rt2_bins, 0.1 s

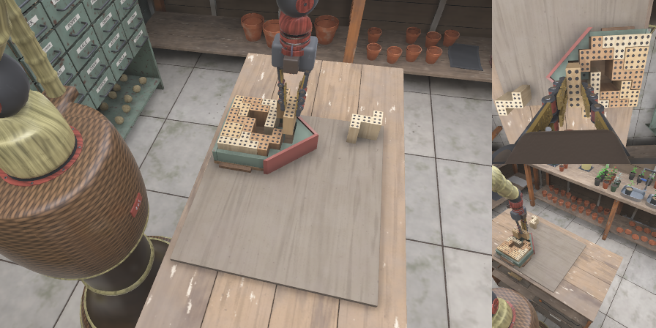R 568 252 1026, 0 0 -100, -100 9 0, 25. Base. Camera 605 -425 1646, -15 60 -78, 98 16 -6

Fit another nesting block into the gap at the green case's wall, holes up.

0 128 128 126 129 126 128 253 128 128 128
